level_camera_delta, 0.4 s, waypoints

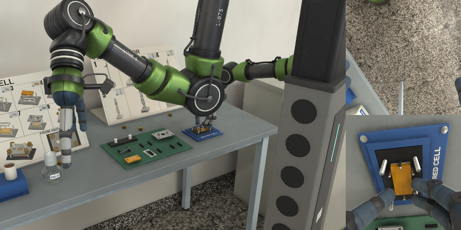R 128 637 1380, -22 96 -15, 56 0 -83, 19, tips 0 -19 145, 12 18 146, -12 18 146. L -191 360 679, 0 100 0, 9 0 -100, 126, tips 0 75 145, 12 -74 147, -12 -74 147. Base. Camera 681, 1 40 92, 100 -2 0

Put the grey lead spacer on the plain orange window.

R505475503508500487501t500500500i500500500m500500500 L500500500 B500500500
